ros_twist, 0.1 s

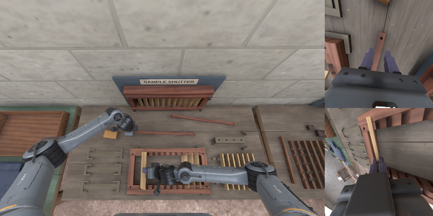R 156 100 95, 4 64 -77, 4 -77 -64, 7. L 393 197 57, 0 0 -100, 100 -1 0, 34. Base. Head 0 69. Camera 216 0 943, 36 0 -93, 0 -100 0

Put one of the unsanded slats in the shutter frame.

right_twist: {linear: {x: -0.023, y: 0.002, z: -0.021}, angular: {x: 0.00, y: 0.00, z: 0.00}}
right_gripper: {position: 0.000}
left_twist: {linear: {x: 0.000, y: 0.000, z: 0.000}, angular: {x: 0.00, y: 0.00, z: 0.00}}
left_gripper: {position: 0.034}
cmd_vel: {linear: {x: 0.000, y: 0.000}, angular: {z: 0.00}}
head: {pan: 0.00, tilt: 0.00}
